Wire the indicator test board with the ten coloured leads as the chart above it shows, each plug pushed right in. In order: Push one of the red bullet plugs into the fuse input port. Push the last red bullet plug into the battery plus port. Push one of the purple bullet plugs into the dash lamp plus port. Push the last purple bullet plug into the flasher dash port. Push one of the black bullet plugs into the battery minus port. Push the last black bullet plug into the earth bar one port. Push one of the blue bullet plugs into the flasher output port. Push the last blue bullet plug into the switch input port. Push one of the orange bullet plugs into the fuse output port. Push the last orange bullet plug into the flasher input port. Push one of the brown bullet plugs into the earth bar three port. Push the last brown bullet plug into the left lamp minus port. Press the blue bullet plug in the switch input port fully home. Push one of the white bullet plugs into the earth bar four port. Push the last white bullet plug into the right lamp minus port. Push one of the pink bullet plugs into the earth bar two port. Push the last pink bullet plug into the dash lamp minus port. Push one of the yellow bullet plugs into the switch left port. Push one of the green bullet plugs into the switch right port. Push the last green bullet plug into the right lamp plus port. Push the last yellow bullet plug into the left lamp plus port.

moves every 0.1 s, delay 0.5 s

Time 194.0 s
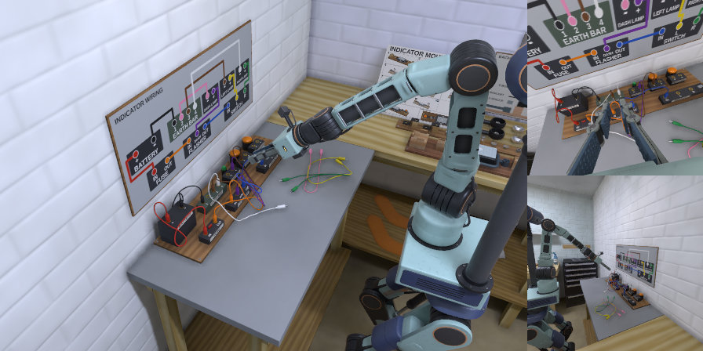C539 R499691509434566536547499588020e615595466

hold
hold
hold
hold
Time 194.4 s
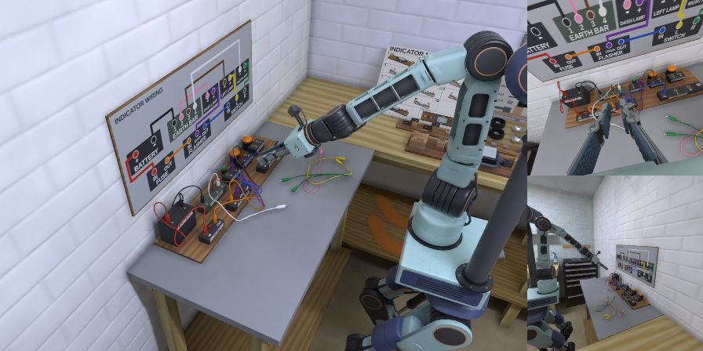C539 R503690507433566534544498590020e622595474

R498500500
R497499499499499501500
R495499498499498502500e499500502
R494499498499498502500e498500502
R492499496500497502500e496500501
R491499495499497502500e496500500
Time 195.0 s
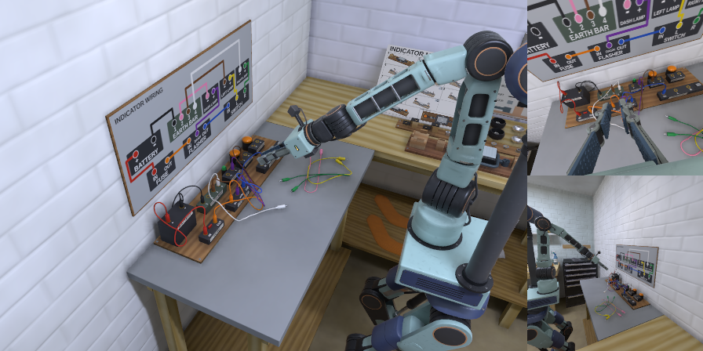C539 R503690507433566534544499590020e622595474

R491499494499497502500e496500500
R490498493499496502500e495500500
R490499492498495502500e495500500
R490500491498495501500e495500500
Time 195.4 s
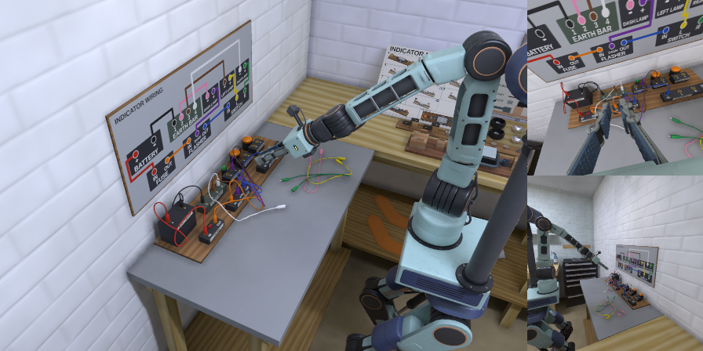C539 R501690506431565532542501591020e621595474

R491500490498495501500e494501500
R491500489498495501500e494500499
R492501489498495500500e494500498
R494502488498494499500e495500497
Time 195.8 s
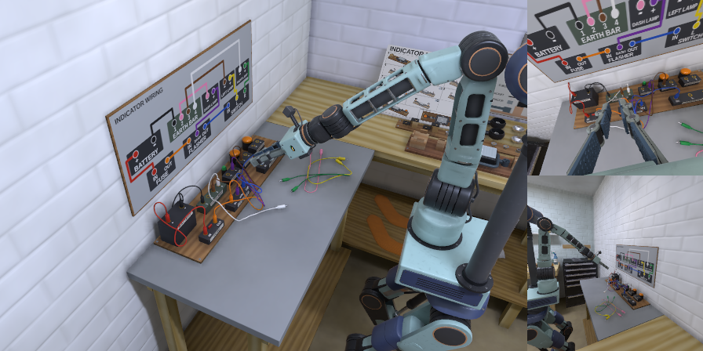C539 R496689503427563525536504593020e619595474

R496503488498494498500e495500496
R497503488498494497500e495500496
R499504489498494497500e496500496
R502505491498495496500e497501495
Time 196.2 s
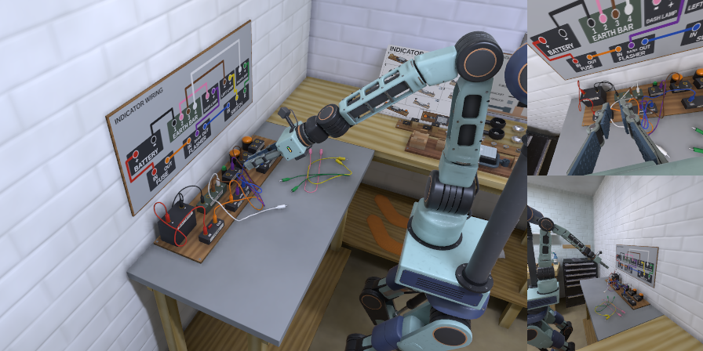C539 R492689499425563519530507595020e616595473

R504504492499496495500
R506504493499496494500
R508504496500497493500
R510505499500498493500
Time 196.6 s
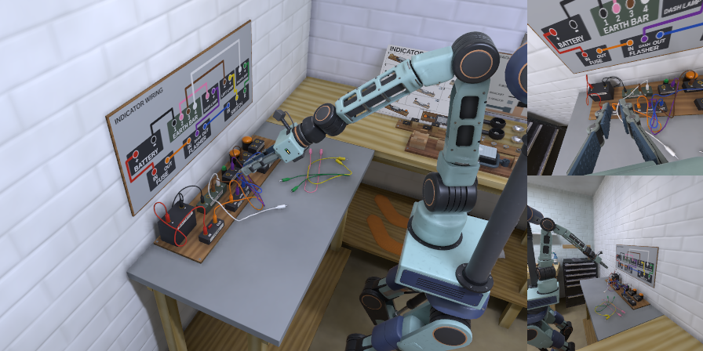C539 R491690493425566510521509597020e614595471

R511504501501499493500
R513503504501500492500
R514502506502501492500
R514502508502501492500
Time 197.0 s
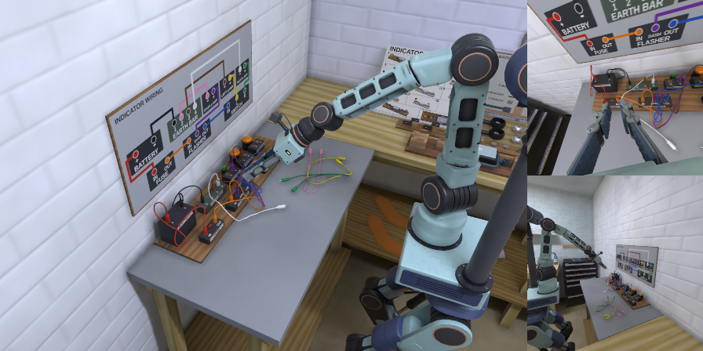C539 R493693490431573504515509598020e614595469

R514501509503502493500
R514500512503503494500
R514498513503503494500
R514497514504503494500
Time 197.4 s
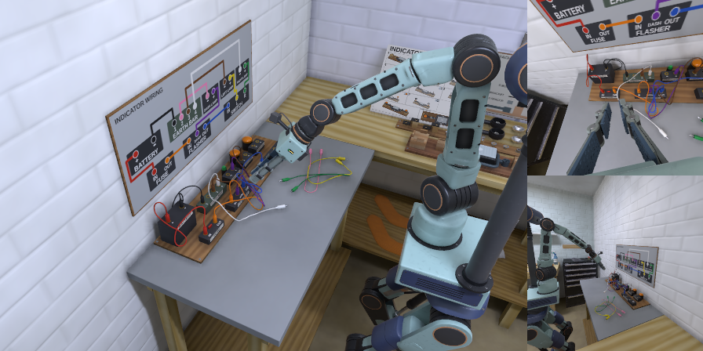C539 R498694491439579504515506599020e614595467

R513498513504504494500e503499501
R511498513503504495500e504499503
R512498513503504495500e504500503
R513497516504505495500
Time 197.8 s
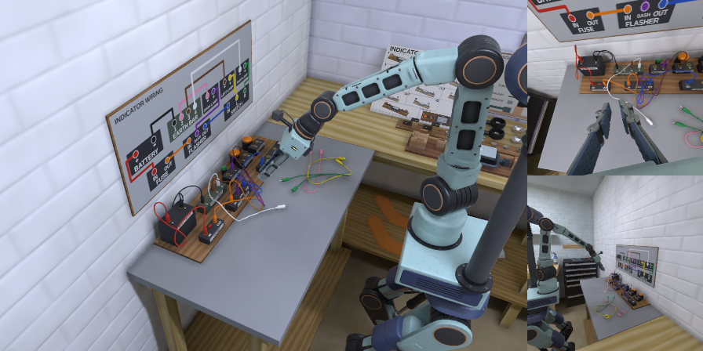C539 R504694496448585511519500598020e615595465

R513495516504505496500
R508496511503503497500
R505498508502502498500
R503499505502502499500
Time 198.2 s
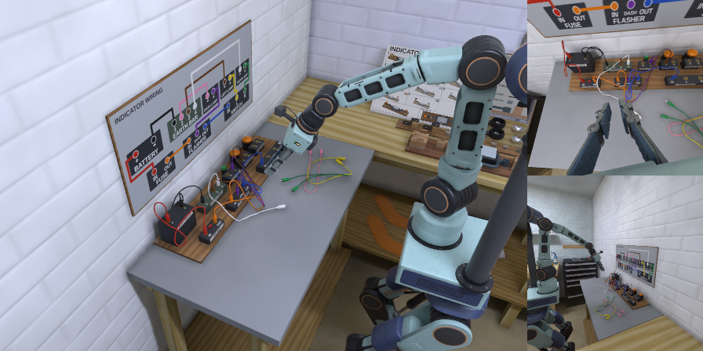C539 R508693500452587515522495597020e616595465

hold
R501500500
hold
hold
